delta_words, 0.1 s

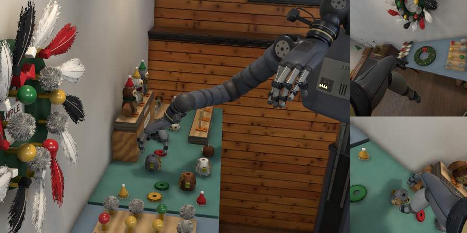R -46 699 1409, 0 100 0, -100 0 8, 67, tips 15 6 125, 24 88 125, 6 88 125, -10 40 66, -21 39 60. L 280 294 904, 0 100 0, 79 0 62, 96, tips 15 12 123, 21 -106 124, 4 -106 125, -13 -107 122, -28 -104 102. Base. Camera 775, 2 37 93, 100 -5 0

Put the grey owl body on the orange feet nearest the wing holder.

R left 1 down 8 away 1 tipaway 0 close 6t500504500i500495500m500495500r500500500l500501500 L right 0
